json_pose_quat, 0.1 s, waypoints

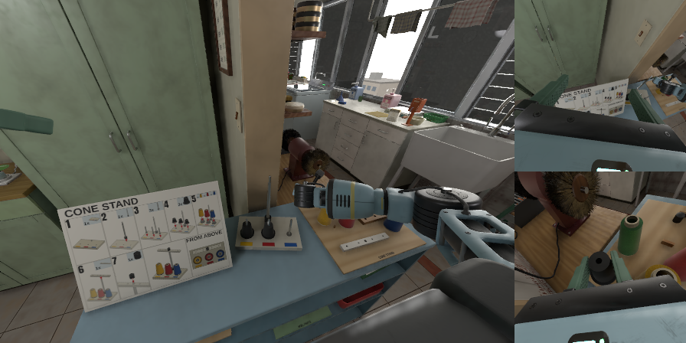R 594 -418 108, 59 -59 -56, -71 -70 0, 37. L 437 233 531, 78 -34 -53, -43 -90 -5, 110. Base. Head -17 34. Camera 122 -26 603, 79 -24 -56, -29 -96 0
{"right": {"position": [0.594, -0.418, 0.108], "rotation": [0.180, 0.814, -0.341, 0.435], "gripper": 0.037}, "left": {"position": [0.437, 0.233, 0.531], "rotation": [0.083, 0.850, -0.205, 0.479], "gripper": 0.110}, "base": [0.000, 0.000, 0.000], "head": [-0.299, 0.600]}

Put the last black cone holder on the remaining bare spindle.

{"right": {"position": [0.574, -0.390, 0.129], "rotation": [0.146, 0.837, -0.278, 0.447], "gripper": 0.035}, "left": {"rotation": [0.082, 0.849, -0.204, 0.480]}, "head": [-0.297, 0.600]}
